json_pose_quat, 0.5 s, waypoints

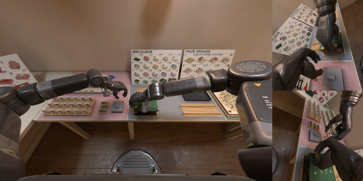R 402 3 76, 0 -1 -100, 45 89 -1, 24, tips 15 27 124, 24 66 125, 6 66 125, -10 40 65, -22 40 58. L 463 103 114, 0 0 -100, -50 87 0, 28, tips 15 -25 125, 24 -68 125, 6 -68 126, -10 -40 66, -21 -39 59. Base. Head 0 47. Camera 85 1 602, 66 0 -75, 0 -100 0
{"right": {"position": [0.402, 0.003, 0.076], "rotation": [0.000, 0.230, 0.973, -0.003], "gripper": 0.024, "thumb": [0.015, 0.027, 0.124], "index": [0.024, 0.066, 0.125], "middle": [0.006, 0.066, 0.125], "ring": [-0.010, 0.040, 0.065], "little": [-0.022, 0.040, 0.058]}, "left": {"position": [0.463, 0.103, 0.114], "rotation": [0.001, 0.258, -0.966, 0.000], "gripper": 0.028, "thumb": [0.015, -0.025, 0.125], "index": [0.024, -0.068, 0.125], "middle": [0.006, -0.068, 0.126], "ring": [-0.010, -0.040, 0.066], "little": [-0.021, -0.039, 0.059]}, "base": [0.000, 0.000, 0.000], "head": [0.002, 0.820]}

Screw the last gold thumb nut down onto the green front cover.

{"right": {"position": [0.405, 0.004, 0.077], "rotation": [0.001, -0.003, 1.000, -0.003], "gripper": 0.011, "thumb": [0.016, 0.038, 0.122], "index": [0.023, 0.061, 0.124], "middle": [0.006, 0.061, 0.124], "ring": [-0.010, 0.041, 0.063], "little": [-0.021, 0.039, 0.057]}, "left": {"position": [0.463, 0.104, 0.115], "ring": [-0.010, -0.041, 0.066]}}
